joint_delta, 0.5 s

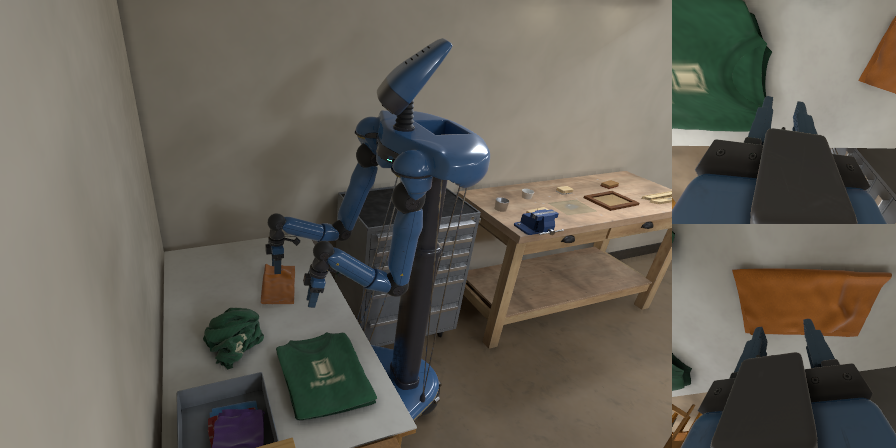R joints -11 13 102 0 -113 9, 503 -136 126, 4 1 -100, 4 -100 -1, 54. L joints -9 -4 130 -1 -114 4, 409 170 163, 19 -1 -98, -7 -100 -1, 32. Torso joints 748. Base. Camera 669 1450 1206, -23 -85 -48, -97 25 3

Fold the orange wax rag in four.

R469528461499488625500 L532491508502503510500 B500500500
